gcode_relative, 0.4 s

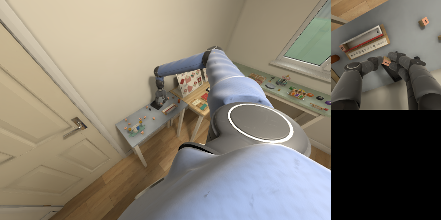R 741 -596 96, -3 -1 -100, 45 89 -3, 12, tips 0 -18 176, 15 14 177, -15 19 178. Base. Head -43 49. Camera 114 -63 934, 48 -45 -76, -68 -73 0

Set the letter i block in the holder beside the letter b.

G91 G1 X-34.7 Y-44.8 Z0.1 A-0.8 B0.6 C-16.4 S0.0
